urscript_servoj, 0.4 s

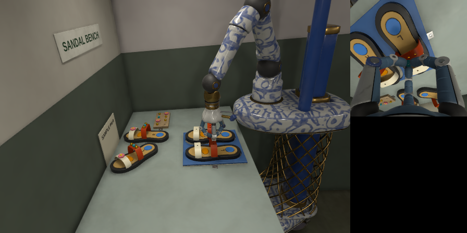R joints -56 30 -20 121 19 32 -8, 361 248 99, 0 0 -100, 86 51 0, 9, tips 0 -13 132, 11 6 132, -11 6 132. Torso joints 571. Base. Camera 447 1106 638, 7 -89 -44, -100 -4 -9
servoj([-0.9822, 0.5257, -0.3473, 2.1041, 0.3325, 0.5659, -0.1388])
rq_move(239)
set_thumb([0.000, -0.013, 0.132])
set_index([0.011, 0.006, 0.132])
set_middle([-0.011, 0.006, 0.132])
set_torso([0.571])
set_base([0.000, 0.000, 0.0000])

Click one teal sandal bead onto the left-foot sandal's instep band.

servoj([-0.9800, 0.5369, -0.3427, 2.1009, 0.3345, 0.5548, -0.1423])
rq_move(255)
set_thumb([0.000, -0.010, 0.130])
set_index([0.008, 0.004, 0.130])
set_middle([-0.008, 0.004, 0.130])
set_base([0.000, 0.000, -0.0001])
